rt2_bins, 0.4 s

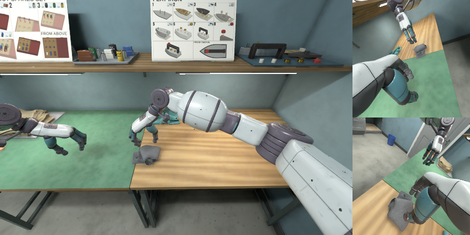R 681 149 907, 2 -7 -100, -15 99 -7, 59, tips 21 18 153, 30 98 155, 6 98 155. L 631 487 908, 2 -2 -100, -49 87 -3, 44, tips 21 -26 153, 30 -91 155, 6 -90 155. Base. Head 0 37. Camera 224 0 1402, 80 0 -60, 0 -100 0

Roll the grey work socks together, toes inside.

0 128 125 130 132 129 126 127 128 128 128 128 128 128 128 128 128 128 128 128 128 128 128 159 128 128 128 128 128 128 128 128 128 128 128 128 128 128
